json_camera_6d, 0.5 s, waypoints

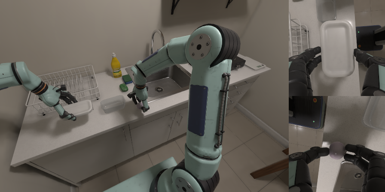R -27 67 815, -3 69 72, -54 -62 57, 40, tips 0 -31 158, 15 32 160, -15 31 160. L -399 74 678, 30 57 77, 40 65 -64, 92, tips 0 60 176, 15 -55 178, -15 -55 178. Camera 1583, 0 -70 -71
{"right": {"position": [-0.027, 0.067, 0.815], "rotation": [-0.843, 0.372, -0.389, -0.538, -0.620, 0.571], "gripper": 0.040, "thumb": [0.000, -0.031, 0.158], "index": [0.015, 0.032, 0.160], "middle": [-0.015, 0.031, 0.160]}, "left": {"position": [-0.399, 0.074, 0.678], "rotation": [0.867, -0.498, 0.031, 0.398, 0.654, -0.643], "gripper": 0.092, "thumb": [0.000, 0.060, 0.176], "index": [0.015, -0.055, 0.178], "middle": [-0.015, -0.055, 0.178]}}

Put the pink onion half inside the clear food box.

{"right": {"position": [-0.058, 0.020, 0.790], "rotation": [-0.997, -0.035, -0.063, -0.016, -0.746, 0.666], "gripper": 0.026, "thumb": [0.000, -0.027, 0.157], "index": [0.015, 0.027, 0.159], "middle": [-0.015, 0.027, 0.159]}, "left": {"position": [-0.399, 0.074, 0.678], "rotation": [0.867, -0.498, 0.031, 0.398, 0.654, -0.643], "gripper": 0.078, "thumb": [0.000, 0.043, 0.176], "index": [0.015, -0.040, 0.177], "middle": [-0.015, -0.040, 0.177]}}
